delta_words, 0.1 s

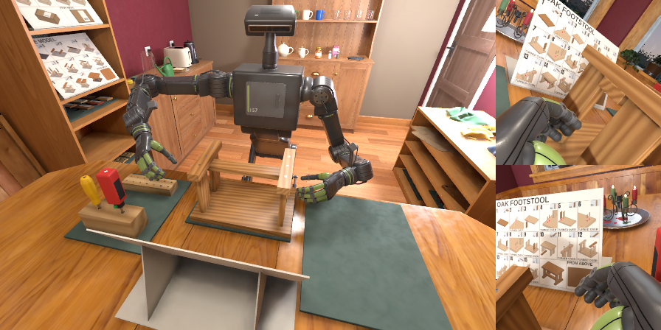R -265 439 648, 72 67 -20, -20 -8 -98, 68, tips 15 5 124, 21 88 125, 4 88 125, -12 89 122, -27 91 109. L 189 518 654, -92 28 27, 31 11 94, 75, tips 15 -2 124, 21 -92 125, 4 -91 125, -13 -92 122, -28 -94 108. Base. Camera 1397, 0 56 83, 100 0 0

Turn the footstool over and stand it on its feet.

R right 8 down 19 near 4 tipnear 2 ccw 1 tipright 8 open 1t500500500i500499500m500500500r500500500l500500500 L tipaway 0 open 1t500500499m500500501r500500500l500500500 B500500500
